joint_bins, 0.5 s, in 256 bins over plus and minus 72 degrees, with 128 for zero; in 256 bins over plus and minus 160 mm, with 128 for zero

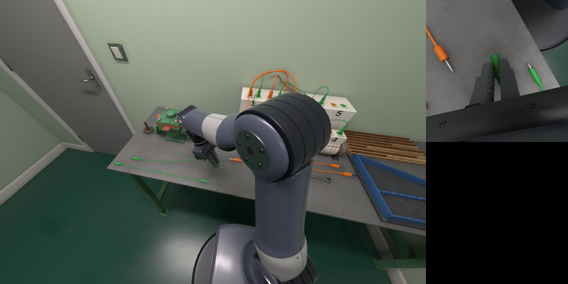R joints -46 30 84 -12 90 -26, 348 230 950, -12 -43 -89, -97 26 0, 11. Torso joints 429. Base. Head 12 48. Camera 18 171 1453, 65 14 -74, 21 -98 0

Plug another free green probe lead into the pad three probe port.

145 109 143 141 111 136 1 128 128 128 128 128 128
